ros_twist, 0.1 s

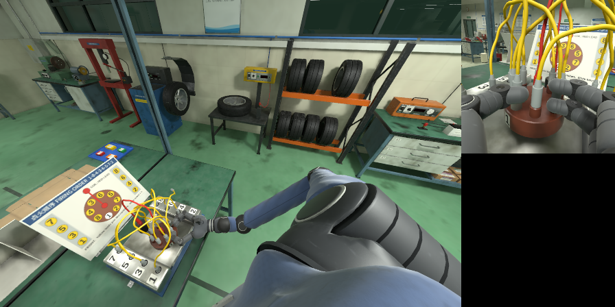R 580 -65 945, 60 80 -3, 80 -59 3, 25, tips 0 -25 159, 15 24 160, -15 23 160. Base. Head -40 39. Camera 120 -62 1731, 59 -49 -64, -64 -77 0

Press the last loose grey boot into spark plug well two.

twist: {linear: {x: -0.067, y: -0.169, z: 0.058}, angular: {x: -0.02, y: -0.10, z: 0.58}}
gripper: {position: 0.025}
thumb: {thumb_x: 0.000, thumb_y: 0.000, thumb_z: 0.000}
index: {index_x: 0.000, index_y: 0.000, index_z: 0.000}
middle: {middle_x: 0.000, middle_y: 0.000, middle_z: 0.000}
cmd_vel: {linear: {x: 0.000, y: 0.000}, angular: {z: 0.00}}
head: {pan: 0.00, tilt: 0.00}
